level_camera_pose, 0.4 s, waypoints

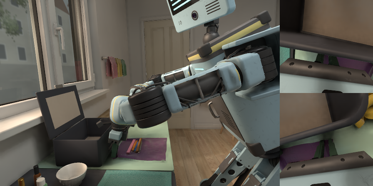R -106 374 905, -22 97 3, 17 0 99, 15. L -137 374 723, -22 98 2, 13 1 99, 15. Base. Camera 389, -1 14 99, 100 5 0
R473594476478597503517500599015 L466594431478598502513501599015 B500500500

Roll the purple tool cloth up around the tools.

R473595475479598503517501599007 L466595432478598503513500599007
